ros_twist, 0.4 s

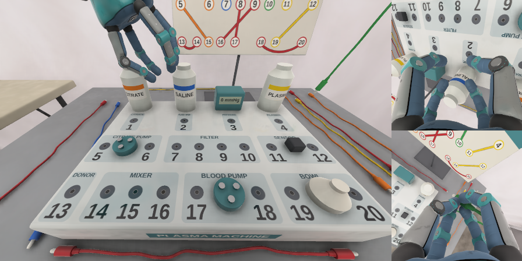R 483 -282 1259, 64 6 -76, -4 -99 -11, 3, tips 0 -2 123, 13 0 122, 0 14 122, -6 0 127. L 418 62 982, -1 -44 -90, -71 64 -30, 42, tips 0 28 123, 27 0 123, 0 -27 123, -27 0 123. Base. Head 0 41. Camera 161 0 1052, 75 0 -66, 0 -100 0

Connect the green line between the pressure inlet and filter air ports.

right_twist: {linear: {x: -0.137, y: 0.191, z: 0.000}, angular: {x: -0.47, y: -0.01, z: 0.51}}
right_gripper: {position: 0.000}
right_thumb: {thumb_x: 0.000, thumb_y: 0.000, thumb_z: 0.000}
right_index: {index_x: 0.000, index_y: 0.000, index_z: 0.000}
right_middle: {middle_x: 0.000, middle_y: 0.000, middle_z: 0.000}
right_ring: {ring_x: 0.000, ring_y: 0.000, ring_z: 0.000}
left_twist: {linear: {x: 0.000, y: 0.000, z: 0.000}, angular: {x: 0.00, y: 0.00, z: 0.00}}
left_gripper: {position: 0.042}
left_thumb: {thumb_x: 0.000, thumb_y: 0.000, thumb_z: 0.000}
left_index: {index_x: 0.000, index_y: 0.000, index_z: 0.000}
left_middle: {middle_x: 0.000, middle_y: 0.000, middle_z: 0.000}
left_ring: {ring_x: 0.000, ring_y: 0.000, ring_z: 0.000}
cmd_vel: {linear: {x: 0.000, y: 0.000}, angular: {z: 0.000}}
head: {pan: 0.00, tilt: 0.00}
